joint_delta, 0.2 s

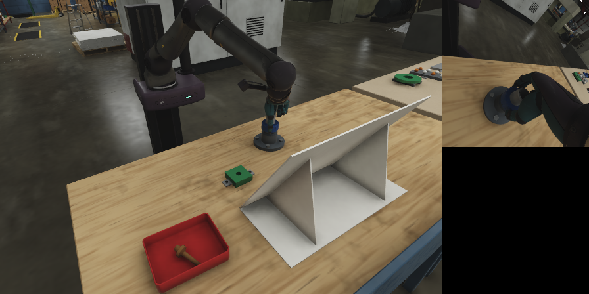R joints -19 56 -1 56 29 93 -131, 543 250 937, 0 0 -100, -82 57 0, 50, tips 15 15 124, 24 80 125, 6 80 125, -10 40 63, -21 39 56. Torso joints 660. Base. Camera 1183 -214 1374, -76 33 -56, 42 91 -4

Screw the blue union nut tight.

R512416470658618310651485t502529493i498483497m500484496r500500499l501501499 B500500500
